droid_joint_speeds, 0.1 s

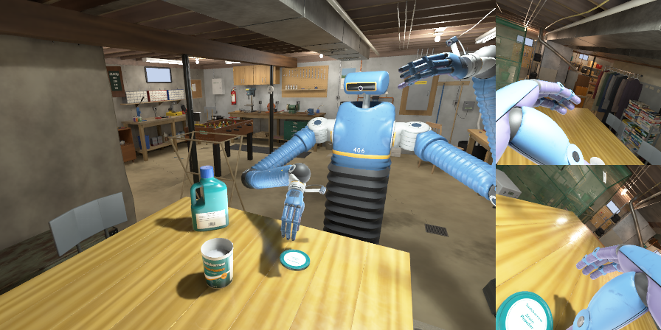R joints 54 35 -52 109 24 -73 47, 788 -109 1081, 34 5 -94, 93 16 34, 116, tips 15 -27 139, 23 111 142, 6 111 142, -11 112 137. L joints 71 34 -17 107 74 -72 70, 674 159 1593, 13 -92 -38, -96 -2 -28, 116, tips 15 27 139, 23 -111 142, 6 -111 142, -11 -112 137. Torso joints 473. Camera 1552 154 1589, -82 -48 -30, -50 87 -3

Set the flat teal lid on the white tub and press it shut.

[0.02, -0.03, -0.02, -0.07, 0.08, -0.05, -0.04, 0.00, 0.000, 0.000, 0.000, 0.000, 0.000, 0.000, 0.000, 0.000, 0.000, 0.000, 0.000, 0.000, 0.00, 0.00, 0.00, 0.00, 0.00, 0.00, 0.00, 0.00, 0.000, 0.000, 0.000, 0.000, 0.000, 0.000, 0.000, 0.000, 0.000, 0.000, 0.000, 0.000, 0.000]
